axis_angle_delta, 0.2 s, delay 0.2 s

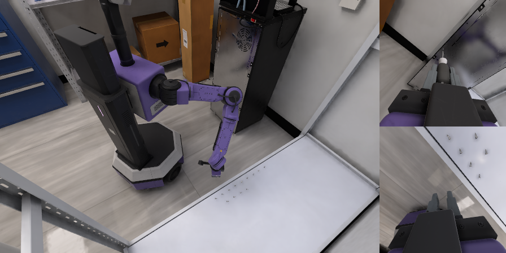R 84 -523 269, 14 5 -99, -82 -56 -14, 23. L 562 13 398, 92 -39 -1, -32 -78 54, 29. Base. Camera -403 -727 1312, 51 41 -76, 60 -80 -3

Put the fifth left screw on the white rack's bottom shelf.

right position: 10.7 6.4 0.8; rotation: 0.34 -0.93 0.16 9.3
left position: -3.2 2.3 0.5; rotation: 0.92 -0.39 0.03 35.5; gripper: 2.0
base: 0.0 0.0 0.0
